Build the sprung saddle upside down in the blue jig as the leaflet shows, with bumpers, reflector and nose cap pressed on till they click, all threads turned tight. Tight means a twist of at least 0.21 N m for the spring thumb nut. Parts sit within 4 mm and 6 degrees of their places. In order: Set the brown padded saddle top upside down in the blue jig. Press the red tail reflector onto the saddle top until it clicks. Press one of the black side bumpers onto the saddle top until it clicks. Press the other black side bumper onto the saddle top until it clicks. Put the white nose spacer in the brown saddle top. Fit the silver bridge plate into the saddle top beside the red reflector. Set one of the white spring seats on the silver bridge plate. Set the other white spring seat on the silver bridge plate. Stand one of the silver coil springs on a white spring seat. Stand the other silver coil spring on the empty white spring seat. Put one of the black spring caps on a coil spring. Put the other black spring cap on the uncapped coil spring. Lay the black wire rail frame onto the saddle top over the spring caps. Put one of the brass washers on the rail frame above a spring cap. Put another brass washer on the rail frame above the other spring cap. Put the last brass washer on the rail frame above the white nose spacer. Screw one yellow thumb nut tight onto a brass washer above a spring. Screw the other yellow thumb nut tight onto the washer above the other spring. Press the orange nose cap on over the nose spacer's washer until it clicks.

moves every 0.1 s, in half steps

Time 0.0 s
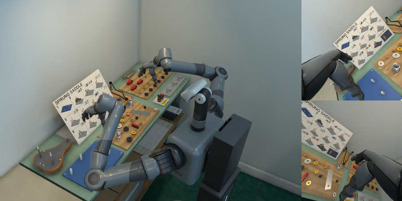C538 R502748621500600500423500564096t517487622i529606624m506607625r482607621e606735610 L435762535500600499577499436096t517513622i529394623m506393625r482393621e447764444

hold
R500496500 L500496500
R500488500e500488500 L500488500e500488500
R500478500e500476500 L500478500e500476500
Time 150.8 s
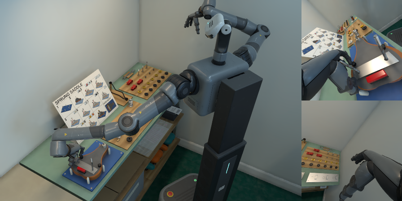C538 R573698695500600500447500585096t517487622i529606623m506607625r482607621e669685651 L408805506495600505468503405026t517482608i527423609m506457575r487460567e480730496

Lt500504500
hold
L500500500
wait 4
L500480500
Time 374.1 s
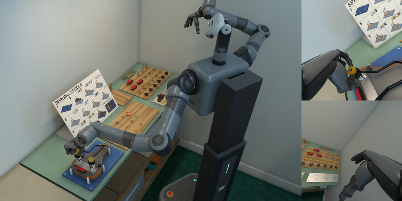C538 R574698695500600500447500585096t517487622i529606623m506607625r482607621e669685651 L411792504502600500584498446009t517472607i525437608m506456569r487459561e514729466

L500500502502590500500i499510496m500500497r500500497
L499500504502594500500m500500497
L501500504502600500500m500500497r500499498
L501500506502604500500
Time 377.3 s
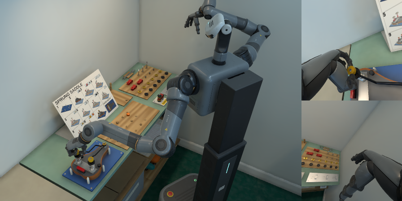C538 R574698695500600500447500585096t517487622i529606623m506607625r482607621e669685651 L411792504501600500599499487010t517472607i526434608m506456572r487460564e519739470

L496500499500592500500m500500497
L496500501502590500500m500500497r500500497
L496500501502588500500i499508497m500500497
L498502502500592500500m500500497r500500497
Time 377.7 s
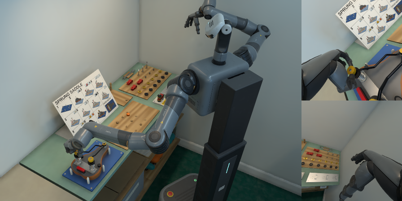C538 R574698695500600500447500585096t517487622i529606623m506607625r482607621e669685651 L411792504502600499569499428009t517471607i526434608m506456568r487460560e510726467

L499500504500602500500
L499500504502610498500m500500497r500499498
L499502506502612498500
L501502506500610498500
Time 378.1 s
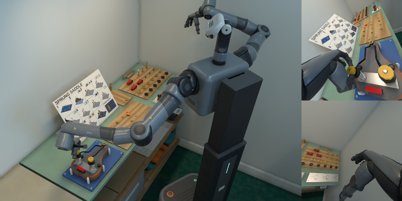C538 R574698695500600500447500585096t517487622i529606623m506607625r482607621e669685651 L410792505501600499497499400009t516471607i526435608m506456564r487459558e491725479

L503500506500610498500t502492498m500499499r500499499
L503498504500590498500t502496499i500504499
L502498502500550498500t500499500i500501500m500500501r500501500
L502498500500518498500t500501500i500499500m500501501r500501501
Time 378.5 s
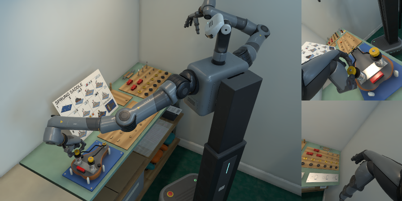C538 R573699695500600500447500585096t517487622i529606623m506607625r482607621e669685651 L410792506501600499440500420010t517472607i526435608m506455564r487458557e477723496

Lt499501500i500498500
Lt500502500i500498499
Lt500503501i500497500
L500500502t500504500i500497500
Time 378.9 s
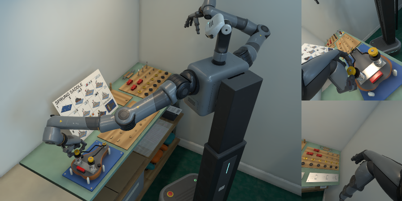C538 R574698695500600500447500585096t517487622i529606623m506607625r482607621e669685651 L410791505501600499438500421013t516474607i526432608m506456565r487459558e476723497

Lm500500502r500500502
L500500500500496500500t501502500m500500506r500501505
L500500498500458502500t501501500i500499501m500500506r500501506
L498500498500414502500t501501500m500500506r500501506
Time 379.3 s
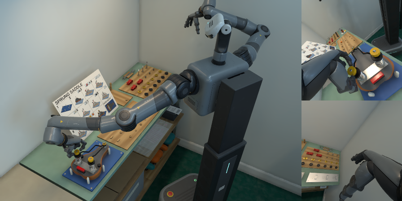C538 R573699695500600500447500585096t517487622i529606623m506607625r482607621e669685651 L410792506501600499449499414017t517477608i526430608m506457569r487460562e478723493

L501498494500390500500m500500505r500500504
L501496494502386502500
L501496494502388502500e601502415
L499498496502390502500r500500501
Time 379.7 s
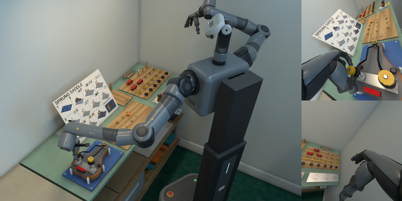C538 R574698695500600500447500585096t517487622i529606623m506607625r482607621e669685651 L410792504502600499529498404018t517478607i526429609m506457574r487460566e499726473

L500500498500398502500e580494451
L502500498500408502500m500500501e571518474
L502500498503412504500
L502498500503412504500e551546503
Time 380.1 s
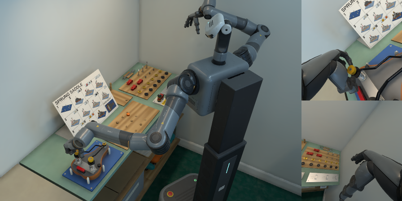C538 R574698695500600500447500585096t517487622i529606623m506607625r482607621e669685651 L411792504502600500585498448018t517478607i526429609m506457575r487460567e514728466

L502498502500410502500t500499500i500501500
L502500502498402502500t500493500i499507500
L502502502498396502500t500492500i499506500
L500500502498426502500t501497499i500502499m500500499r500500499
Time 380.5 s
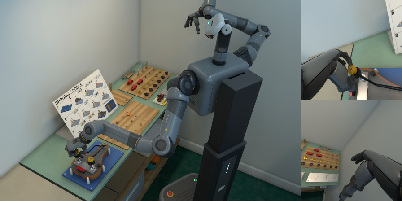C538 R574698695500600500447500585096t517487622i529606623m506607625r482607621e669685651 L411791504501600501599499517012t517474608i526434609m506457575r487460567e519743474

L500500502498476502500t501497498i500503497m500500497r500500497
L500500500500530500500t502494497i500506496
L498500500500576498500t501495498i500504498m500500497r500500497
L496498501500594500500t500497499i500503499m500500497r500500497
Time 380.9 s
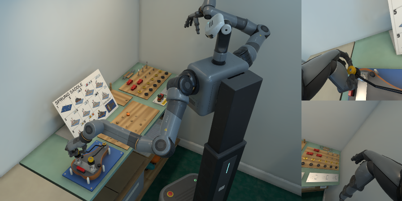C538 R574698695500600500447500585096t517487622i529606623m506607625r482607621e669685651 L411792504501600501600499501010t518472606i526434607m506457572r487460564e519740471

L498498500500594500500t500497499i500504499m500500497r500500497
L498500500500592500500t500495499i499506498m500500497r500500497
L498500500500588500500m500500497r500500497e455450494
L498500500502586500500t500493498i499508497m500500497
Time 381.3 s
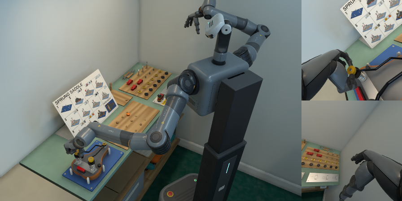C538 R574698695500600500447500585096t517487622i529606623m506607625r482607621e669685651 L411792504502600499578498438009t517471606i526435607m506456568r487460560e512725466

L498500502502594500500t501493498m500500497r500499497
L499498506502600500500i499508498m500500497
L499498506502602498500
L501498506500602498500m500499498r500499499
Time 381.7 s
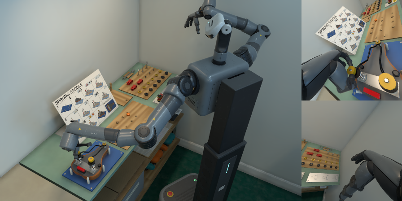C538 R574698695500600500447500585096t517487622i529606623m506607625r482607621e669685651 L410792505501600499517499401009t517471607i526435608m506456565r487459557e496725475

L503500506500602500500r500498499
L503500506500594498500t501495498i500505498r500499500
L503498504500558498500t501498500i500501500m500501501r500501500
L502498502500522498500t501500500i500499500
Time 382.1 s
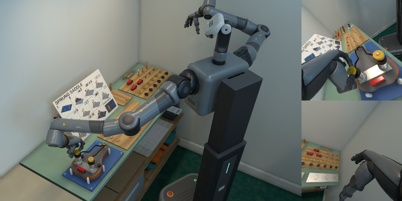C538 R573699695500600500447500585096t517487622i529606623m506607625r482607621e669685651 L410792506501600500456500410010t517472607i526435608m506456564r487458557e480723491

Lt500501500i500498500
L502498500498502500500t500502500i500498500
Lt500503501i500498500
L500500500500500500500t500504500i500496500
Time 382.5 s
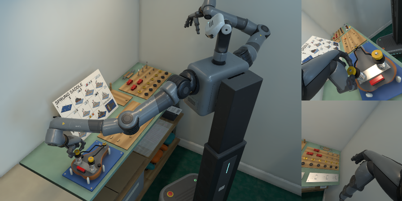C538 R574698695500600500447500585096t517487622i529606623m506607625r482607621e669685651 L410791506501600499453499412013t517474607i526433608m506457565r487459557e480723491

L500500500i500497500
Lt500503499m500500504r500501504
L500500500500490500500i500499500m500500506r500501505
L500500498500448500500t501501500m500500506r500501506
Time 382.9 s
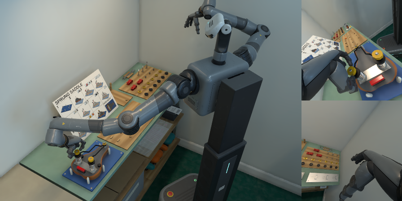C538 R573698695500600500447500585096t517487622i529606623m506607625r482607621e669685651 L410792506501600499456500410018t517478607i526430608m506457568r487460560e480723491

L499500496500404500500m500499506r500500506
L501498492500386500500r500500505e602508403
L501496492502386502500m500500503e601498415
L501498494502392502500m500500502
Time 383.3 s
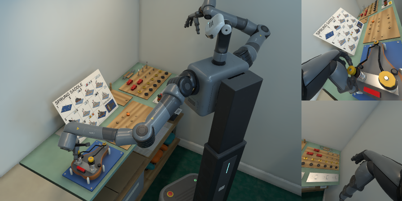C538 R574698695500600500447500585096t517487622i529606623m506607625r482607621e669685651 L410792504502600499532498405019t517478607i526429608m506456574r487460566e499725472

L502500498500400502500e581502455
L502500500500404502500e578542481
L502500500501408504500e567562503
L502498500501408504500
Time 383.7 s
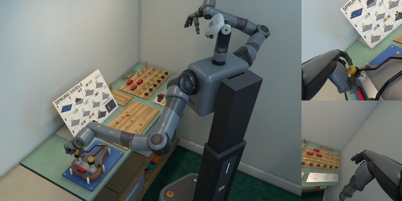C538 R573698695500600500447500585096t517487622i529606623m506607625r482607621e669685651 L411792504502600500587498451019t518478607i526429609m506456575r487460566e515731467

L502498500500402502500
L502502500500394502500t500498500i500502500
L502502502498386502500t500492500i499508500
L503500504498392500500t500496500i500501500
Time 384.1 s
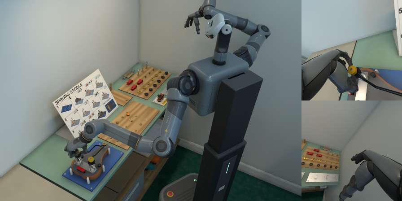C538 R574698695500600500447500585096t517487622i529606623m506607625r482607621e669685651 L411792503501600502596499527016t518476607i526432609m506456575r487460566e519747477

L501498504498438500500t500497499i500502499m500500499r500500499
L500500500496494501500t500503500i500501500r500500501
L499502496498552500500t501499499i500505499m500500498r500500499
L498500498500594500500t501495499i499508498m500500497r500500497
